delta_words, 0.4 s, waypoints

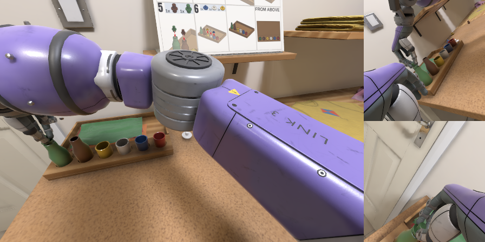R -367 236 252, -5 100 1, -59 -4 81, 3, tips 16 37 124, 24 59 125, 6 53 124, -10 43 56. L -455 272 69, 16 94 30, -44 34 -83, 51, tips 15 -14 124, 21 -80 125, 4 -80 125, -13 -81 122. Base. Head -17 36. Camera 369, 0 59 81, 100 0 0

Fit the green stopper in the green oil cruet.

R down 4 tipaway 0 close 3t502517494i497488496m500496498r500500500 L away 1 close 1t500500500i500501500m500501500r500501500 B500500500
